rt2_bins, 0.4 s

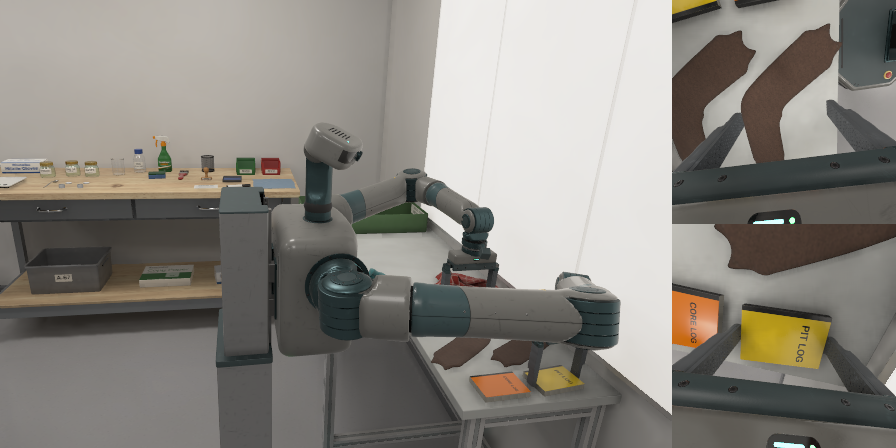R 679 -114 799, 0 0 -100, 100 9 0, 128. L 522 105 907, 0 0 -100, -100 0 0, 128. Base. Camera -121 -999 1536, 20 93 -31, 98 -20 4

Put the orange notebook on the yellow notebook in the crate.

0 128 128 128 127 127 128 32 128 128 128 128 128 128 0 128 128 128
